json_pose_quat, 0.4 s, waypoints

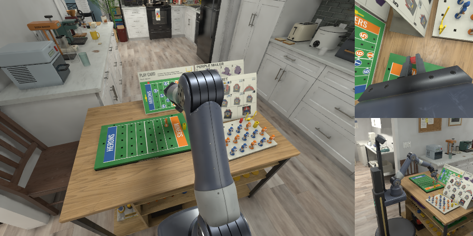R 639 -96 156, 23 -47 -85, -87 -48 3, 13. Base. Head -14 44. Camera 22 133 726, 70 -18 -69, -25 -97 0
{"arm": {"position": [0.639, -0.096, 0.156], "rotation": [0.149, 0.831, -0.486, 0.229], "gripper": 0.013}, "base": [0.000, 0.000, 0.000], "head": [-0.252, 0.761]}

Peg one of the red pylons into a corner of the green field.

{"arm": {"position": [0.677, 0.045, 0.156], "rotation": [0.085, 0.903, -0.344, 0.242], "gripper": 0.000}}
